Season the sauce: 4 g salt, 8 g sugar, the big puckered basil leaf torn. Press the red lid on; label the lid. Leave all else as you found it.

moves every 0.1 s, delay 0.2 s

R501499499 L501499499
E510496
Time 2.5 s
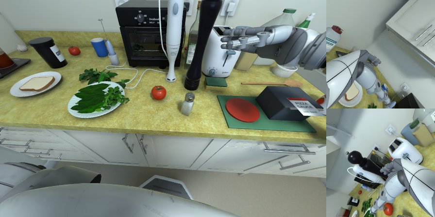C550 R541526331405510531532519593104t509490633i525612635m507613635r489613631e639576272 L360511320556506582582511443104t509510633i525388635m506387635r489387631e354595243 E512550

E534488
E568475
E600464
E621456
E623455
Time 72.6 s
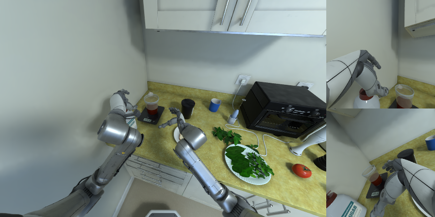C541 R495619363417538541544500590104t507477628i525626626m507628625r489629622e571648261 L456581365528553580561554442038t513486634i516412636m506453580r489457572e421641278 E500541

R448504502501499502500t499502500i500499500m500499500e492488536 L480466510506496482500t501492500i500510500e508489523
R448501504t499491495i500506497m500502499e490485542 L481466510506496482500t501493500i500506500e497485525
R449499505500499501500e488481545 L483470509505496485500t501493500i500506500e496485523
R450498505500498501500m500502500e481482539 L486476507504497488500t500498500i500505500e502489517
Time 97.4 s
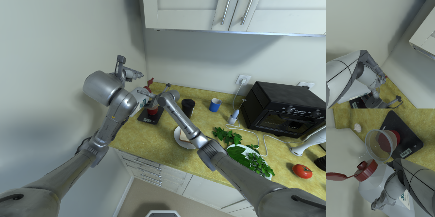C541 R460607400405485527494595531098t510497634i527612633m508610636r490610632e553621307 L470556373563539567570508429000t517460633i520447635m507453573r489455566e421617309 E500541

Rt494533501
Rt494533501
Rt494533501
Rt494533501 Lt501496499
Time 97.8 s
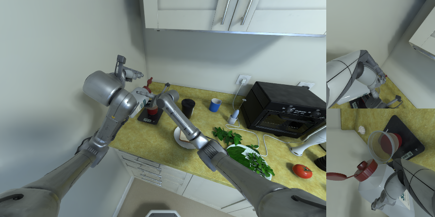C541 R460607400404487526496594533098t510497634i527612633m508610636r490610632e553621307 L470556373563539567570508429000t517460633i520447635m507453573r489455566e421617309 E500541

Rt494533501
Rt494533501
Rt494533501
Rt494533501
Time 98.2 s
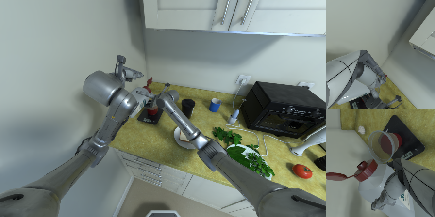C541 R460607400404486526496594533098t510497634i527612633m508610636r490610632e553621307 L470556373563539567570508429000t517460633i520447635m507453573r489455566e421617309 E500541

Rt494533501
Rt494533501
Rt494533501
Rt494533501
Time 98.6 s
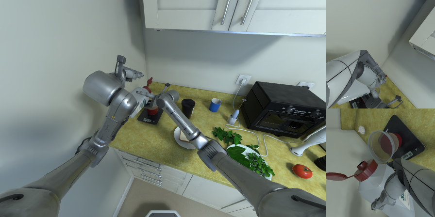C541 R460607400404486526496594533098t510497634i527612633m508610636r490610632e553621307 L470556373563539567570508429000t517460633i520447635m507453573r489455566e421617309 E500541

Rt494533501
Rt494533501
Rt494533501
Rt494533501 Lt501497499
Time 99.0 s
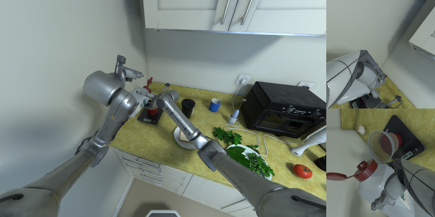C541 R460607400404486526496594533098t510497634i527612633m508610636r490610632e553621307 L470556373563539567570508429000t517460633i520447635m507453573r489455566e421617309 E500541

Rt494533501
R501497498498500502500t494533501
R501496499494500505500t494533501
R502495500489500509500t494533501
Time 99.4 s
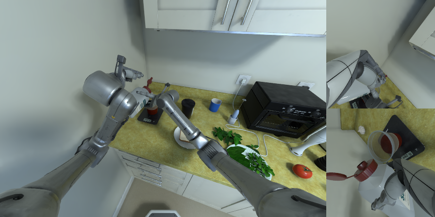C541 R460607400405486526495594533098t510497634i527612633m508610636r490610632e553621307 L470556373563539567570508429000t517460633i520447635m507453573r489455566e421617309 E500541

R502494500486500511500t494533501
R502494499487500510500t494533501
R501495498492500506500t494533501
R500496498498500502500t494533501e502496503
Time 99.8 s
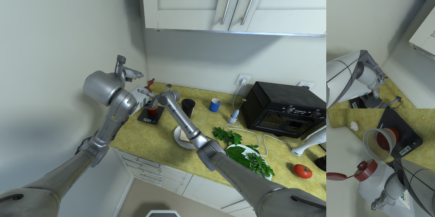C541 R461606401407479529483597517098t510497634i527612633m508610636r490610632e552621307 L470556373563540567570508429000t517460633i520447635m507453573r489455566e421617309 E500541

R500498498505500497500t494533501
R500499497510500492500t494533501
R500500497512500490500t494533501
R499500496511500492500t494533501
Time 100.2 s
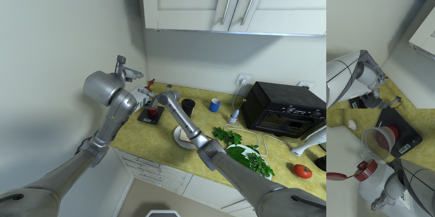C541 R461606401406481528487597523098t510497634i527612633m508610636r490610632e553621307 L470556373563539567570508429000t517460633i520447635m507453573r489455566e420617309 E500541

R500499497506500496500t494533501
Rt494533501
Rt494533501
R500497498t494533501
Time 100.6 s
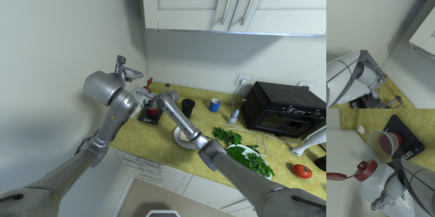C541 R460607400405486526496594533098t510497634i527612633m507610636r490610632e554621307 L470556373563539567570508429000t517460633i520447635m507453573r489455566e421617309 E500541

Rt494533501
Rt494533501
R500497497501500499500t494533501
R499498496505500496500t494533501
